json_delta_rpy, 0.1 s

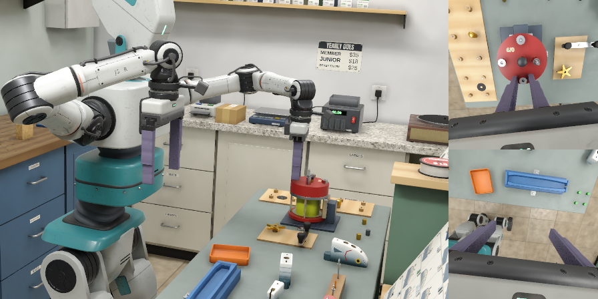R 320 -340 271, 0 0 -100, 0 -100 0, 128. L 505 246 143, 0 0 -100, 12 -99 0, 27. Base. Camera 877 -1585 654, -31 92 -23, 94 33 5

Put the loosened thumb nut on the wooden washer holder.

{"left": {"position": {"x": 0.1, "y": -0.4, "z": 0.5}, "rotation": {"roll": -0.1, "pitch": -0.1, "yaw": -2.5}, "grip": 0.06}}
